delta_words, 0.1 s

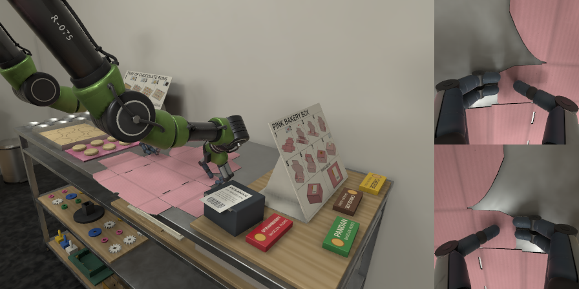R 3 459 866, 1 98 22, 76 13 -63, 20, tips 0 -19 130, 12 18 130, -12 19 131. L -252 459 1087, 21 98 3, 73 -13 -67, 20, tips 0 19 129, 12 -18 130, -12 -19 131. Base. Camera 463, 1 35 94, 100 -2 0

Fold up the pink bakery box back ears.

R left 4 up 1 away 1 tipaway 0 open 1t500500500i500499500m500501501 L right 1 up 1 near 2 tipaway 0 open 1t500501500i500500500m500500501 B500500500
